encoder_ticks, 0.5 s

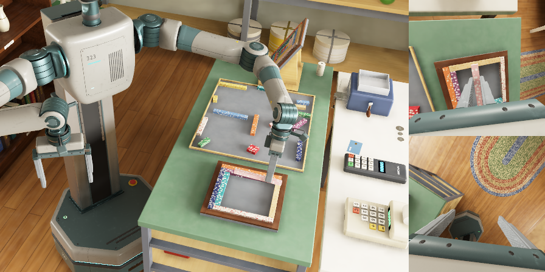R joints 101 65 -85 120 -78 101 -97, 491 -361 271, -1 0 -100, -47 -88 0, 128. L joints 83 41 -88 71 -85 73 64, 753 290 98, 11 -24 -96, 57 -78 26, 18. Torso joints 725. Base. Camera 1532 -737 1341, -57 51 -64, 64 77 4
3202,2789,1076,3408,1157,3193,949,128,2988,2512,1051,2856,1077,2879,2777,18,725,0,0,2048

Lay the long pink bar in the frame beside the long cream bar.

3202,2790,1076,3409,1158,3193,950,128,2955,2373,1057,2742,1061,2828,2798,0,725,0,0,2048
